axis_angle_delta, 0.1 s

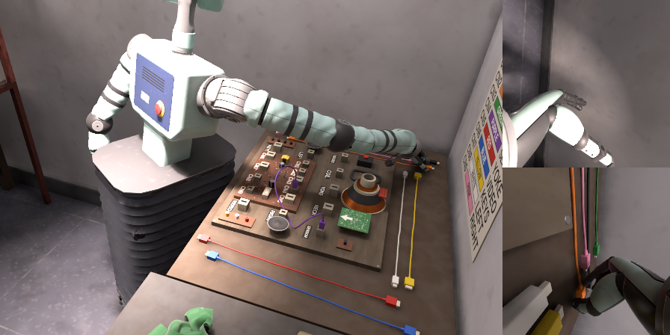R 712 -523 810, 40 -58 -71, 83 56 1, 14, tips 12 20 104, 13 59 105, 6 36 62. L 53 303 590, 94 1 35, -27 -61 74, 81, tips 13 10 103, 18 -89 104, 3 -90 105. Base. Camera -553 -1070 1613, 53 63 -56, 78 -62 4

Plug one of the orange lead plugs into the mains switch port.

right position: 0.0 0.0 -0.1; rotation: 0.58 0.81 -0.03 0.1; gripper: 0.1; thumb: 0.2 1.1 -0.2; index: 0.2 -1.0 -0.2; middle: 0.0 0.0 -0.2
left position: 0.0 0.0 0.0; rotation: -0.84 -0.54 0.02 0.1; thumb: 0.0 0.0 0.0; index: 0.0 0.0 0.0; middle: 0.0 0.0 0.0
base: 0.0 0.0 0.0
